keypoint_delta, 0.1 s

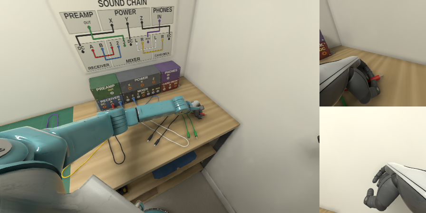R 452 271 180, -10 58 81, 89 -31 33, 11, tips 18 29 106, 18 65 107, 6 44 74. L 240 516 444, 59 79 -16, -26 0 -97, 0, tips 18 -35 106, 19 -57 107, 7 -44 73. Base. Head 28 45. Camera 512, 0 71 71, 100 0 0

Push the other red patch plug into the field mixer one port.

R500500500496501499504498502t500500500i500500500m500500500 L500500500502500504500500496t502479487i504519486m500500498 E499500
